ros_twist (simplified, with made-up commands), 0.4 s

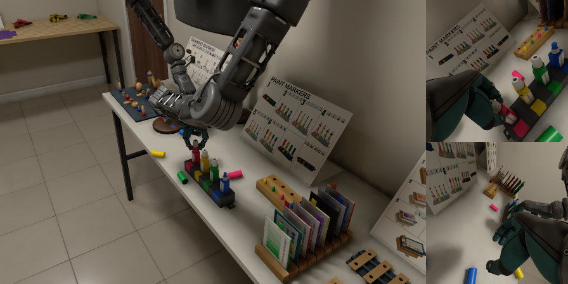R -81 -271 961, 0 0 -100, 26 96 0, 40, tips 15 19 124, 24 74 125, 6 75 125, -10 40 66. L 48 -77 913, -1 0 -100, 89 -45 0, 18, tips 15 -29 124, 24 -62 125, 5 -62 125, -11 -43 56. Base. Camera 683 706 1585, -57 -62 -54, -74 67 1

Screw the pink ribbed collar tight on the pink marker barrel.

right_twist: {linear: {x: 0.000, y: 0.000, z: 0.000}, angular: {x: 0.00, y: 0.00, z: 0.00}}
right_gripper: {position: 0.041}
right_thumb: {thumb_x: 0.000, thumb_y: 0.000, thumb_z: 0.000}
right_index: {index_x: 0.000, index_y: 0.000, index_z: 0.000}
right_middle: {middle_x: 0.000, middle_y: 0.000, middle_z: 0.000}
right_ring: {ring_x: 0.000, ring_y: 0.000, ring_z: 0.000}
left_twist: {linear: {x: -0.002, y: -0.002, z: 0.002}, angular: {x: 0.01, y: 0.00, z: -0.09}}
left_gripper: {position: 0.004}
left_thumb: {thumb_x: 0.001, thumb_y: 0.030, thumb_z: 0.010}
left_index: {index_x: 0.002, index_y: -0.017, index_z: 0.007}
left_middle: {middle_x: 0.000, middle_y: -0.015, middle_z: 0.007}
left_ring: {ring_x: 0.000, ring_y: 0.000, ring_z: 0.000}
cmd_vel: {linear: {x: 0.000, y: 0.000}, angular: {z: 0.000}}
